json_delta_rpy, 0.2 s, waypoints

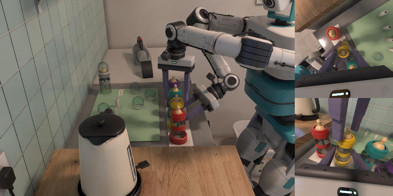R 492 49 56, 89 7 -45, 8 -100 0, 67. L 492 50 148, 0 0 -100, 86 -51 -1, 67. Base. Camera 738 1024 679, -12 -87 -47, -99 16 -4

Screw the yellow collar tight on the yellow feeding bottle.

{"right": {"rotation": {"roll": 0.1, "pitch": 0.1, "yaw": 0.0}}, "left": {"position": {"x": 0.0, "y": 0.0, "z": -16.0}, "rotation": {"roll": 0.0, "pitch": 0.0, "yaw": 13.5}}, "base": {"forward": -0.6, "left": 0.0, "turn_left": 0.0}}
